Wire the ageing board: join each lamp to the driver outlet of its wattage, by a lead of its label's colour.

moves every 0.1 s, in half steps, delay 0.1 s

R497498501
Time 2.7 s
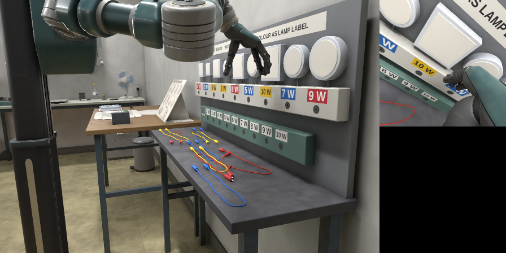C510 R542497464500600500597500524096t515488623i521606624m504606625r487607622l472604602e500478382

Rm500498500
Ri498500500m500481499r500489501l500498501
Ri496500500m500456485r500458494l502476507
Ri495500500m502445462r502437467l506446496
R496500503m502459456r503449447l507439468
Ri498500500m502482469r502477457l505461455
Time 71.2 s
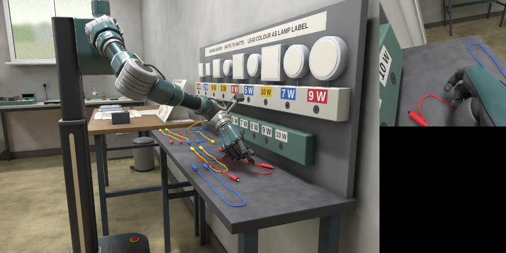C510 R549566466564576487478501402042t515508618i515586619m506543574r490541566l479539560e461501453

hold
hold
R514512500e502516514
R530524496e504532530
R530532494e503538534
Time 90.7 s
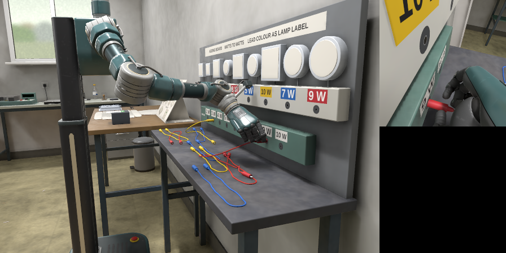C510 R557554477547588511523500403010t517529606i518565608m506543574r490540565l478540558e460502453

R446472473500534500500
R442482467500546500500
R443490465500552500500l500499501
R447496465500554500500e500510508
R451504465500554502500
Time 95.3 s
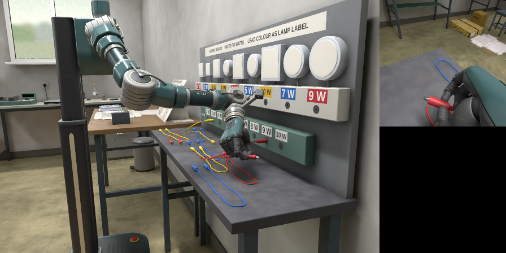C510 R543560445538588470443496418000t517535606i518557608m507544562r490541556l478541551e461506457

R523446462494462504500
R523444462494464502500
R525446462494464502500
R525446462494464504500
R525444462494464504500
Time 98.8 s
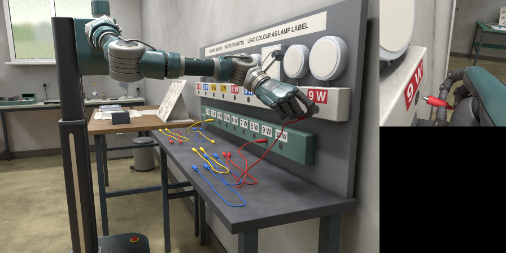C510 R572529421557582489511479403000t518535606i523557608m507545562r490543555l478541550e458487444

R502496504
R502494504498498500500
R504494504
R504494506
R504494506t504512493i498489493
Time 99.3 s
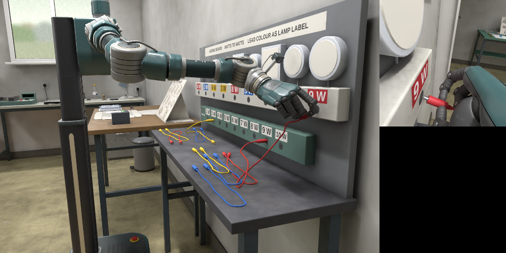C510 R573528421557581486513474404000t519535606i523557608m507545562r490543555l478541550e459488444

R500490506t504513492i498488492
R498486506t505516491i498485490
R498482506t505518489i499483488
R498482504t505521487i502483490
R498486502t506523485i504482489
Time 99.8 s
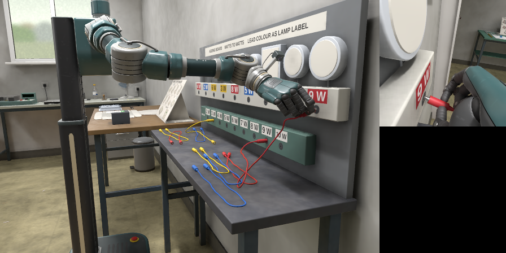C510 R573527422557581486514474404000t518535606i519556607m507545562r490543555l478541550e459487444

R500490500500502498500t506525483i505481487
Ri505480486
hold
R498498504500500500500t504523483
hold
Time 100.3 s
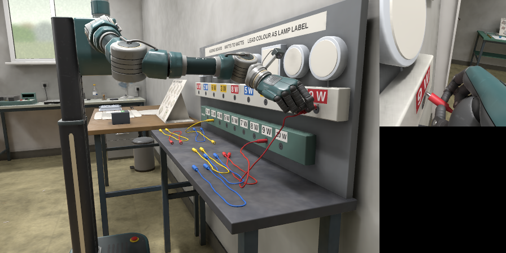C510 R573525422557581486513474404000t520536606i518557608m507545562r490543555l478541550e459487444

hold
hold
R492498500
R488498498t500523484i505479485
R484498496t499519488i504482488m500501500r499501500l500501500
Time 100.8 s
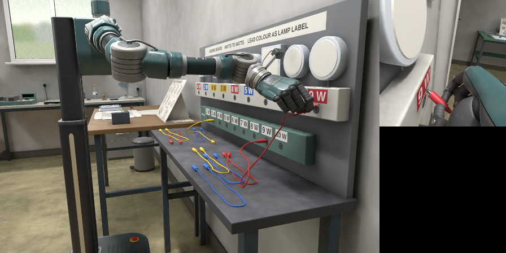C510 R573525422557581486513474404000t523536605i518557608m507545562r490543555l478541550e459487444

R484496496t498515491i503486491m500501498r499501499l500501499
R488496498t498511494i502490494
Rt498510494m500500499
Rm500500501l500500501
hold
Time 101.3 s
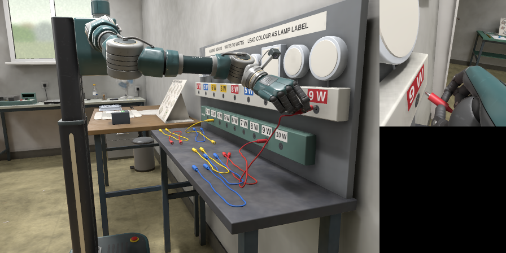C510 R571525422557581486513474404000t520536606i518557609m507546561r490544555l478542550e457485442

hold
hold
Rr500500501
R496496500
hold
hold
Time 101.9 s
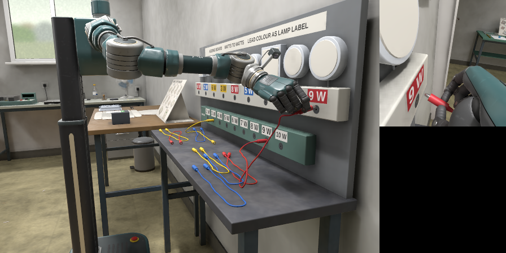C510 R571525421557581486513474404001t520536606i518557609m507546562r490544556l477542551e457485442

R496498502
hold
R498498502498496502500
R498498502498492506500
R500500500496486512500
R500500502494478516500
R502502502492476518500
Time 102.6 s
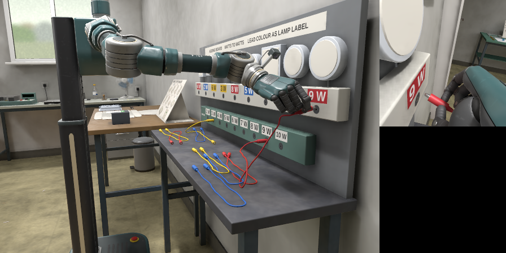C510 R571525421555583487518473405001t520536606i518557609m507546562r490544556l477542551e456484442

R500502502494480516500
R502500502496484512500t499510494i502489493
R502498502498490508500
R502498504498496504500
R504498504
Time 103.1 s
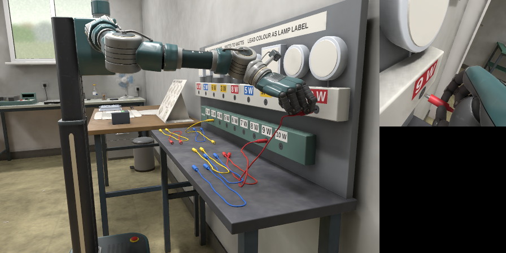C510 R572526421544589492539473412001t519535606i518557608m507546562r490544556l477542551e457482441

R504496504
R504494504
R504494506
R504492508
R502492508t502513493i503487492m500499501l501499500
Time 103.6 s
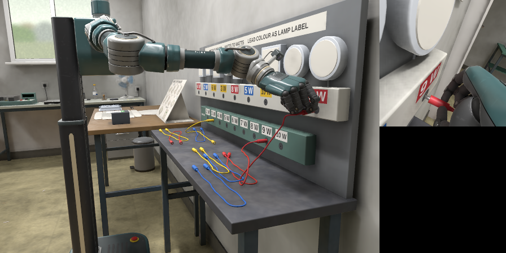C510 R573526422544590492539473412001t517535605i518557608m507546562r490544556l477542551e458483442

Rt502516491i503485490
Rt503518489i504483488
Rt503520488i504481487
Rt503522486i504479485
R498496506t504523485i505478484
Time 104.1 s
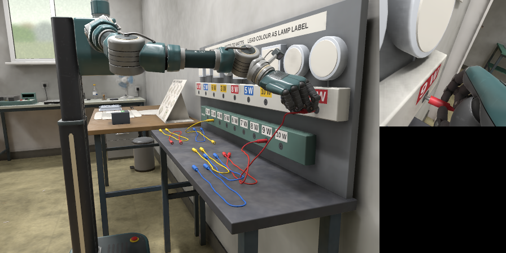C510 R573525422544590491539473412000t517536605i519557608m507545563r490543556l478542551e459483442

R492496504i505478483e496488494
R486496502
R482496500
R484498498t502519487i504481486m500501499
Rt501515491i503485490m500501498r500501498l500501499
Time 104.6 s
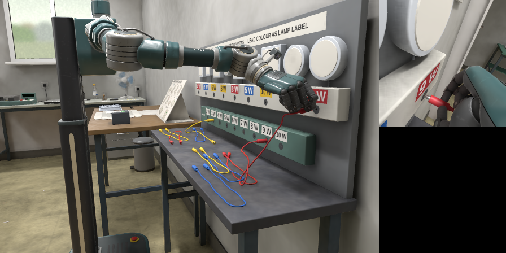C510 R572525422544589492539473412000t517536606i518557608m507545563r490543556l478542551e457480441

Rt501511494i502489493
Rt501510494r500500499
Rm500500501
hold
hold
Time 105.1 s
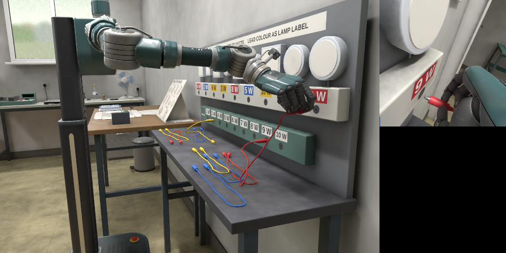C510 R571525422544590492539473412001t517535606i518557608m507546561r490544555l477543550e456479440

hold
R498502500502504494500r500500501l501499501
R498506498504510488500
R500508498506514486500
R502508500506514488500
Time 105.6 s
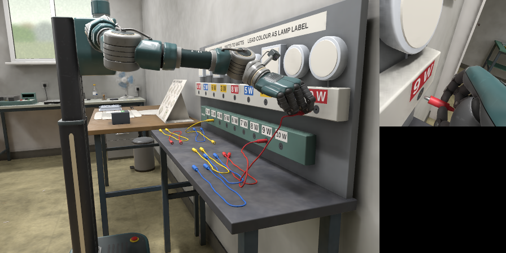C510 R571526421547588492535473410001t517535606i519557608m507546562r490543555l478542550e456480440

R502504502504510492500
R504500504
R504494504
R504496506500500498500
R504494506
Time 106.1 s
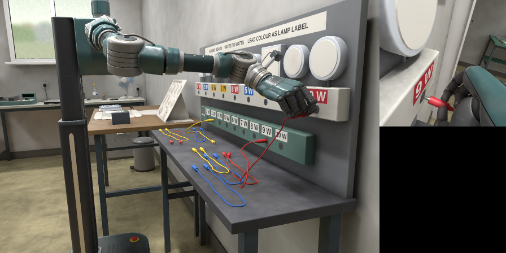C510 R573527421552585490527473407001t517535606i519557608m507546562r490544556l478542551e458484442

R502492506
R502488506
R500486506t502513493i503487492
Rt503516491i503485490
R500492504t503518489i504483488
